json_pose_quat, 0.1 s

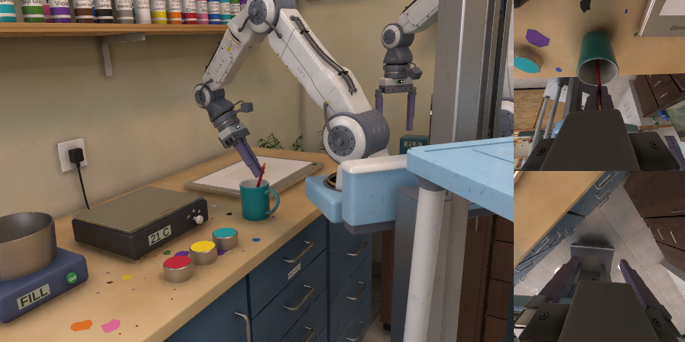R 564 -59 208, 0 0 -100, 0 -100 0, 80. L 550 336 129, -36 -43 -83, 77 -64 0, 7. Camera -524 551 450, 94 -19 -28, -21 -98 -5
{"right": {"position": [0.564, -0.059, 0.208], "rotation": [0.000, 1.000, 0.000, 0.000], "gripper": 0.080}, "left": {"position": [0.550, 0.336, 0.129], "rotation": [0.123, 0.867, 0.404, -0.264], "gripper": 0.007}}

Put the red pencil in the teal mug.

{"right": {"position": [0.565, -0.059, 0.208]}, "left": {"position": [0.550, 0.336, 0.128], "gripper": 0.030}}
